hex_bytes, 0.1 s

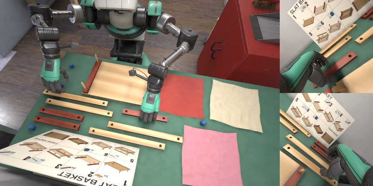R -338 572 352, 0 100 1, -12 1 -99, 40, tips 15 19 124, 21 74 125, 4 74 126, -12 75 122, -27 77 109. L 34 658 257, 1 100 0, 27 0 96, 42, tips 15 -19 124, 21 -75 125, 4 -76 125, -12 -76 122, -28 -78 110. Base. Camera 1511, 1 88 48, 100 -1 0

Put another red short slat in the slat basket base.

7FC80680B80280380D94C8008008008008008008008008008008008008008008008007FB8128008008008FB800800800800800800800800800800800800800800800800800800
